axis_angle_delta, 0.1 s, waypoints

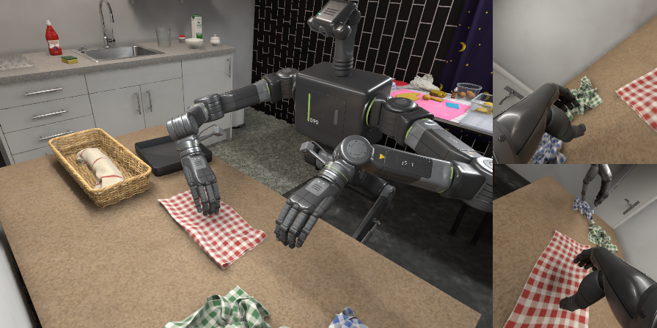R 591 -24 57, 2 6 -100, 18 98 6, 80, tips 15 -1 125, 21 94 125, 4 94 125, -12 95 122, -28 94 107. L 576 269 131, 31 -2 -95, -95 -1 -31, 40, tips 15 -20 125, 21 -75 125, 4 -74 126, -13 -75 122, -28 -77 109. Base. Camera 1006 583 603, -59 -64 -50, -75 66 4

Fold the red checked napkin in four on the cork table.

right position: 0.5 0.9 -2.7; rotation: -0.37 0.06 0.93 7.3; thumb: 0.0 0.0 0.0; index: 0.0 0.0 0.0; ring: 0.0 0.0 0.0; little: 0.0 0.0 0.0
left position: 1.1 1.4 0.1; rotation: 0.21 0.94 0.28 2.8; gripper: 4.0; thumb: 0.0 0.0 0.0; index: 0.0 0.0 0.0; ring: 0.0 0.0 0.0; little: 0.0 0.0 0.0
base: 0.0 -0.1 0.0
